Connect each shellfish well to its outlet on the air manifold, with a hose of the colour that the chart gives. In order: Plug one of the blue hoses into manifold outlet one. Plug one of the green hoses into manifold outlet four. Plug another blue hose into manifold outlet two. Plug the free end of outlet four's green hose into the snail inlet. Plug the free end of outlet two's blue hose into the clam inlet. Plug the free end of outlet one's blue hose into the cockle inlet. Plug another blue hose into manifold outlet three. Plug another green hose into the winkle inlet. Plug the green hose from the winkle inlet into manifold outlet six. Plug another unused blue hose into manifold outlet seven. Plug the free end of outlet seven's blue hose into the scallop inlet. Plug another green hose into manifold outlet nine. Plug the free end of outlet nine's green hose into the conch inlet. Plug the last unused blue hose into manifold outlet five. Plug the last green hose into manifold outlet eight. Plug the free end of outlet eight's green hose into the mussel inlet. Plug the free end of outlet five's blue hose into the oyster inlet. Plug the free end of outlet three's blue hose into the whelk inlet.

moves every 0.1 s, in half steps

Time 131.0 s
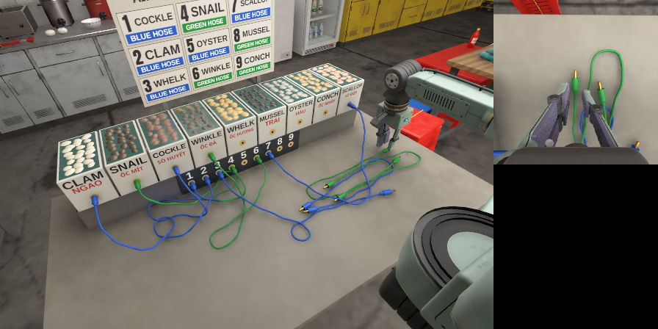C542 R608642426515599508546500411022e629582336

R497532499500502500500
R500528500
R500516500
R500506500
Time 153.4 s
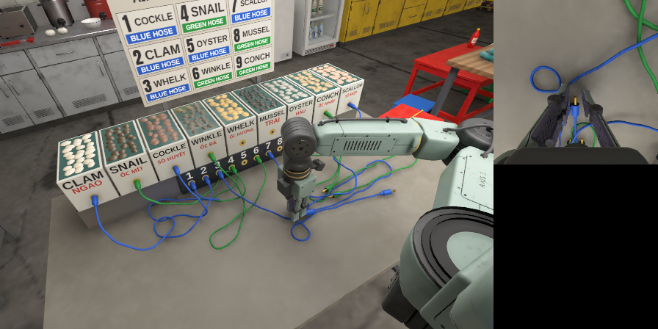C542 R524645364503600502447500585022e612591354

R533500519
R534500521
R534500521
R533500519e523494479
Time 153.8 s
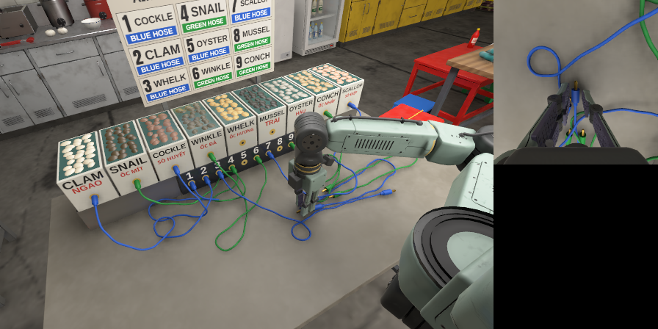C542 R531645368502600502447500585022e618592350

R531500520
R531500520
R527500517
R516500509
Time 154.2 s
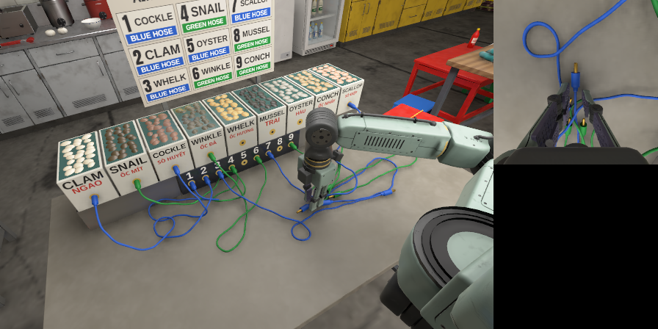C542 R537645372502600502447500585022e622592345

hold
hold
R496500497497500506500
R494500497491500514500
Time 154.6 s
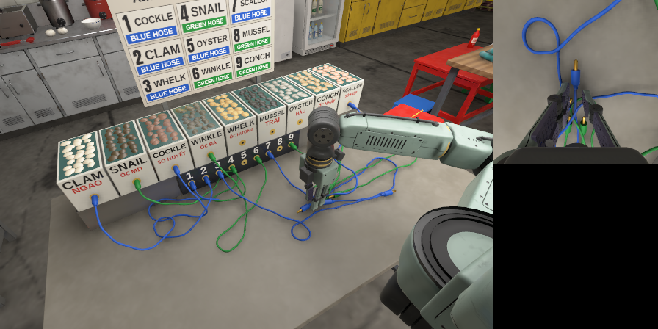C542 R537645372501600501447500585022e623593344

R491500496487502518500
R490502494487500518500
R493510495491500516500
R495516496493500513500
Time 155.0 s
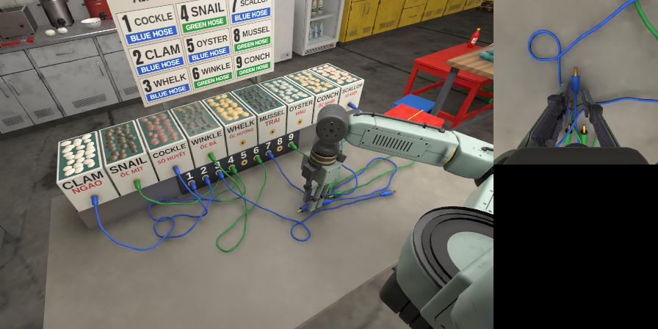C542 R536646371489599493447500585022e625599341

R497514499
hold
hold
R500504500500500500478
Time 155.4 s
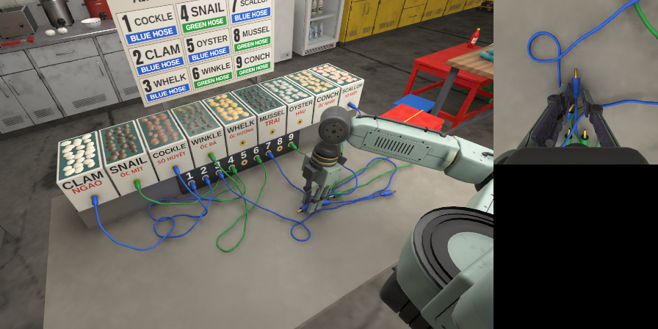C542 R535647371486599491447500585022e626601340

hold
hold
R498504501
hold
